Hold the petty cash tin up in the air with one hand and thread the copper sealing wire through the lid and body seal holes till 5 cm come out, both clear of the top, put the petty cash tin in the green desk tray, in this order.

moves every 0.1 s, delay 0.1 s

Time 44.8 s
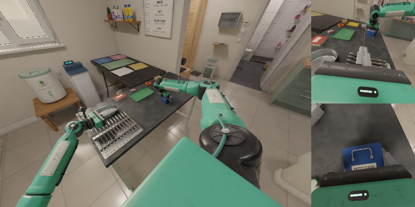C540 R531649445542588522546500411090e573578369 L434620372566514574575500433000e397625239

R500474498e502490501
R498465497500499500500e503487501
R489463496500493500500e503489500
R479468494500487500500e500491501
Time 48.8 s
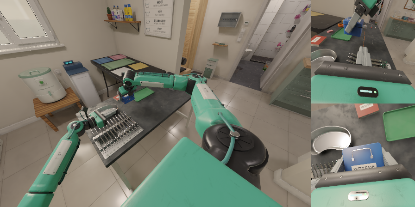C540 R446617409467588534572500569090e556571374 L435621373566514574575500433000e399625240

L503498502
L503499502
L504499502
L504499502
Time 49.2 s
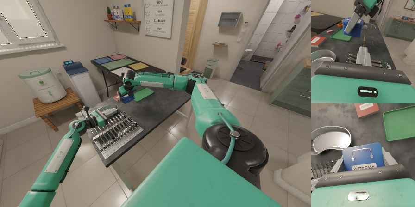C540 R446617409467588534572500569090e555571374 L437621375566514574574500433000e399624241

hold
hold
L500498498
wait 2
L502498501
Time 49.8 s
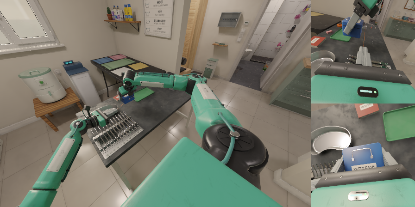C540 R446617409467588534572500569090e555571374 L437621375566514574575500433000e400624242

L504498503500499501500
L508496505498498502500
L511494506497497503500
L512493506497497504500
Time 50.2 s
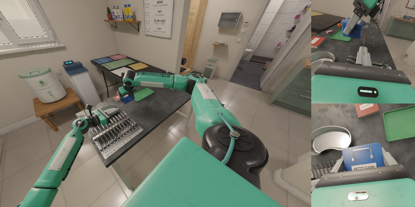C540 R446617409467588534572500569090e555571374 L439620377565516574575500434000e400623244

L511493507496497504500
L511492507496496504500
L512493507496496504500
L512493508496497503500
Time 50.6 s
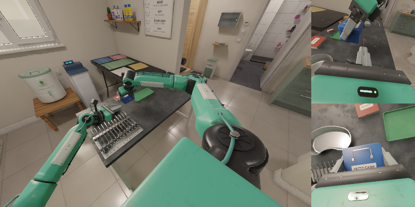C540 R446617409467588534572500569090e555571374 L444618381560524577579501438000e397617247

L511493509496497503500
L511494509495496504500
L511494508495496504500e505486515
L510493508496497503500
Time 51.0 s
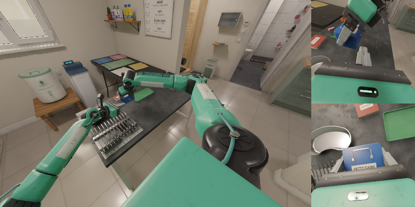C540 R446617409467588534572500569090e555571374 L449616385554533578582501443000e397610253

L510494509496497503500
L507496507497497503500
L506496504498498502500
hold
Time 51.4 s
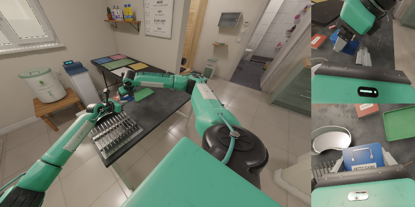C540 R446618409467588534572500569090e555571374 L453614390548540578584502446000e399605259

hold
hold
hold
L500499498500500500515
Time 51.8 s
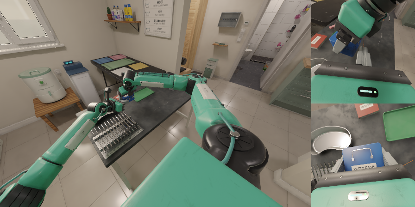C540 R445617409467588534572500569090e555571374 L454614390548541578585502447000e400604259

hold
hold
hold
hold
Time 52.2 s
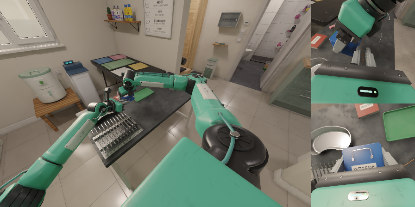C540 R445617409467588534572500569090e555571374 L454614390548541578585502447015e400604259

L499496496
L497494492500500500506
L493489484
R500498499 L489483476500500500511
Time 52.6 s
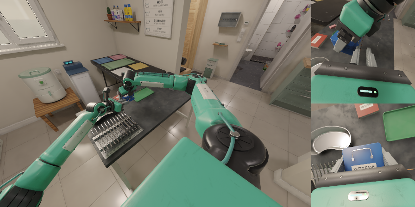C540 R445618409467588534572500569090e555571374 L453612388548541578585502447021e398604258

R501498501 L486479467
R502498505 L484477461500500500508
R503500512 L484478459
R504501518 L486480463500501500503
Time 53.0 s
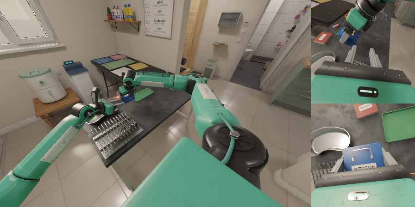C540 R446618412467588534572500569090e556571374 L446604374547541578585502448037e388604249

R506502527500501500500 L490486473
R508503533 L495492485
R509505538500502500500e492501501 L498496493
R510505542501502500500e491499501
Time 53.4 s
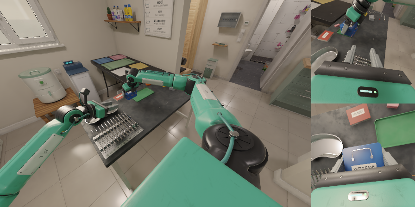C540 R449620425468589533573501569090e555572374 L442599365547541578585502447040e380603241

R510504543501502500500
R509503543
R509504542501502500500
R509504542
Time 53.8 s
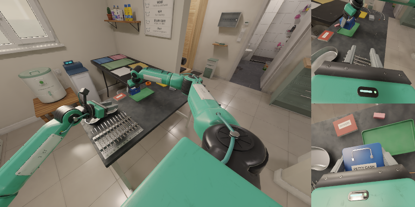C540 R453622444468589534574501567090e550572375 L442598364548541578585502447040e380603240

R509506539501501500500
R508507535501502500500
R506509528
R505510521
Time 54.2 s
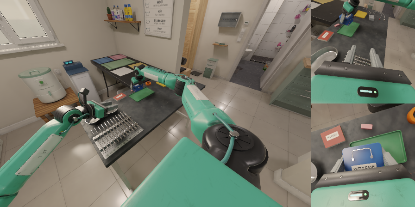C540 R457626461469588535576501565090e541574375 L442598364548541578585502447040e380603240

R503509513
R502508506
R501505501
R501501499
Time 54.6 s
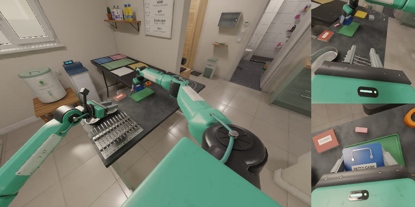C540 R458631467469588535576501565090e534576374 L442598364548541578585502447040e380603240

R500499498
hold
hold
hold
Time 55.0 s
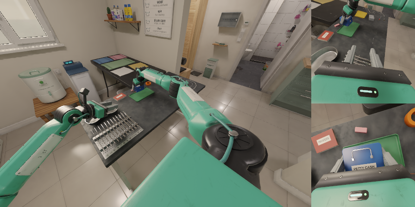C540 R458632467469588535576501565090e533576374 L442598364548541578585502447040e380603240

hold
hold
R500497497
hold
hold
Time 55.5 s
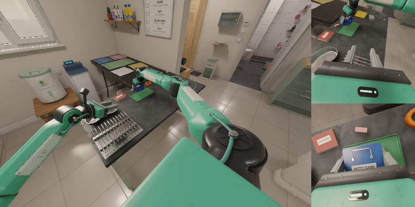C540 R458632467469588535576501565090e533576374 L442598364548541578585502447040e380603240

hold
hold
R501501498
R501505498
R500512498
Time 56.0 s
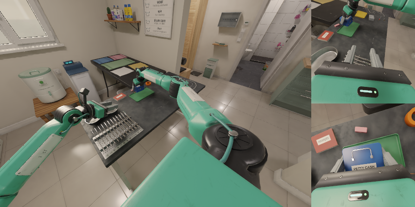C540 R458633467469588535576501565090e533576374 L442598364548541578585502447040e380603240

R500518498
R500521498
R500519498
R501516497
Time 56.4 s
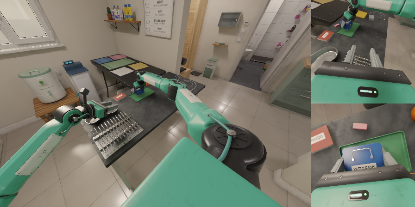C540 R458642467469588535576501565090e531580373 L442598364548541578585502447040e380603240

R500511497
R501508498
R501506498e489501499
R500502498
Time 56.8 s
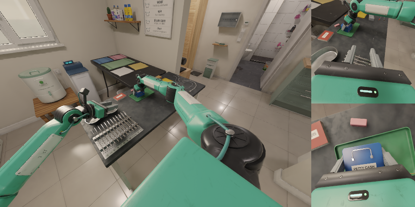C540 R458648467469588535576501565090e529583372 L442598364548541578585502447040e380603240

R500499498
R501499497
hold
hold
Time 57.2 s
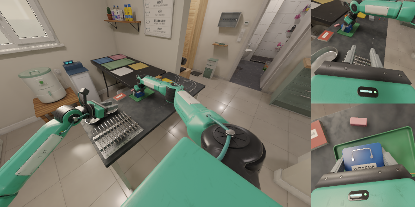C540 R458648467469588536576501565090e528583372 L442598364548541578585502447040e380603240

hold
R501499498
R501500498
hold
R501501498
hold
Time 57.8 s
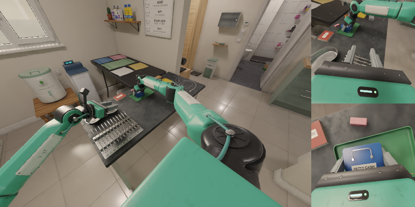C540 R458649468468588535576501565090e528583372 L442598364548541578585502447040e380603240

hold
R501501498500500499520
hold
hold
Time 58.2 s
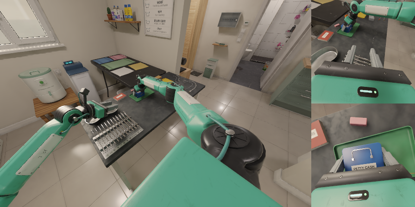C540 R458649468468588535576502565104e528584372 L442598364548541578585502447040e380603240

hold
R500495497
R500491497
R500481498
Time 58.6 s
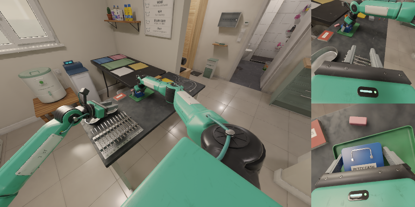C540 R458649467469588535576501565110e528583372 L442598364548541578585502447040e380603240

R501470498
R502461494
R504455489
R507454484e525480505
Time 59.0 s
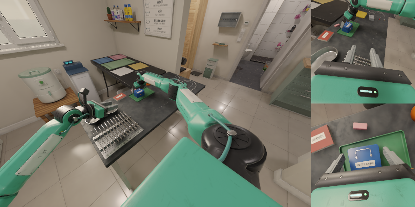C540 R458638466469588535576501565110e533579374 L442598364548541578585502447040e380603240

R508456480
R507464481
R505476486
R502487492
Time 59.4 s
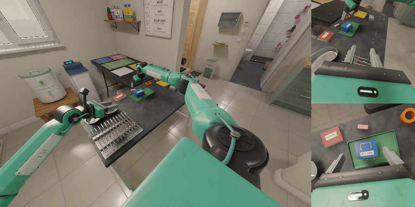C540 R461620460469588536576501565110e546571375 L442598364548541578585502447040e380603240

R500495496
hold
hold
hold
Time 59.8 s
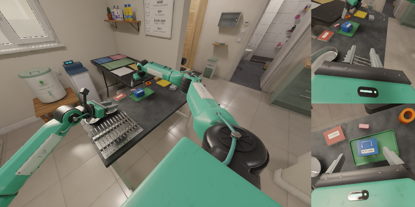C540 R462617458469588535576501565110e548570375 L442598364548541578585502447040e380603240

hold
hold
hold
hold
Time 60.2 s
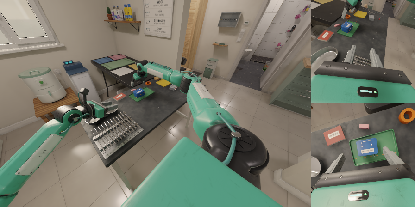C540 R462617458469588535576501565110e548570375 L442598364548541578585502447040e380603240

hold
hold
hold
hold
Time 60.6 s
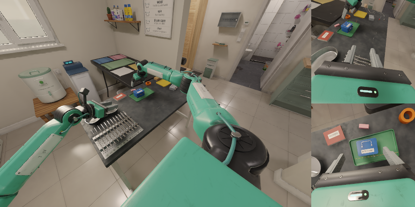C540 R462617458469588535576501565110e548570375 L442598364548541578585502447040e380603240

done
